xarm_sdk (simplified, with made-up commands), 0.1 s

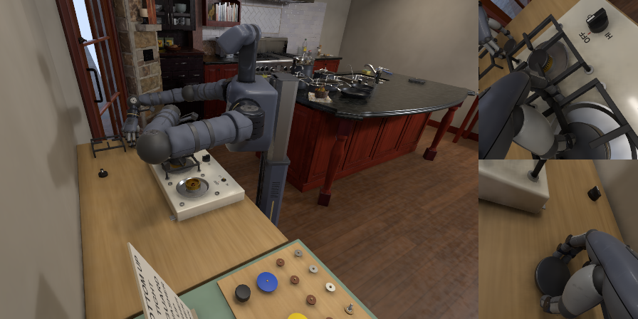R 600 -269 15, 0 0 -100, 13 99 0, 55, tips 15 13 124, 24 83 126, 6 83 125, -10 40 64, -21 39 57. L 360 4 97, -8 15 -99, -38 91 17, 47, tips 16 -16 125, 24 -77 125, 7 -77 125, -10 -43 56, -22 -42 51. Base. Camera 224 1011 645, -14 -85 -50, -99 13 5
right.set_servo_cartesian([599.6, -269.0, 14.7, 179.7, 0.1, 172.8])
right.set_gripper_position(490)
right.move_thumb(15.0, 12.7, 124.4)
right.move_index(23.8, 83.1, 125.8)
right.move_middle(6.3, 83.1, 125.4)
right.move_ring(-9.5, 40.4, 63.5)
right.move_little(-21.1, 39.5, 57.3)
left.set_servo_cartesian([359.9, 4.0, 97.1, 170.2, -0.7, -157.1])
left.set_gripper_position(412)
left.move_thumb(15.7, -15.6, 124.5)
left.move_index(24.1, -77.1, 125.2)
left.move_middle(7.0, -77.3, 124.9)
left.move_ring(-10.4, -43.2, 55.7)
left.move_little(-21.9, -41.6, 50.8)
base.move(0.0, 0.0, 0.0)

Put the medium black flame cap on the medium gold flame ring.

right.set_servo_cartesian([598.6, -268.0, 19.5, 179.7, 0.1, 172.8])
right.set_gripper_position(358)
right.move_thumb(15.9, 29.6, 122.4)
right.move_index(22.8, 74.0, 125.1)
right.move_middle(6.3, 73.6, 123.4)
right.move_ring(-9.5, 40.5, 61.2)
right.move_little(-20.1, 39.4, 54.8)
left.set_servo_cartesian([360.1, 3.9, 97.0, 170.2, -0.7, -157.1])
left.set_gripper_position(282)
left.move_thumb(17.8, -35.1, 120.0)
left.move_index(22.6, -67.1, 123.8)
left.move_middle(6.5, -67.8, 122.9)
left.move_ring(-10.6, -43.5, 55.4)
left.move_little(-21.5, -41.5, 50.7)
base.move(0.1, 0.0, 0.0)
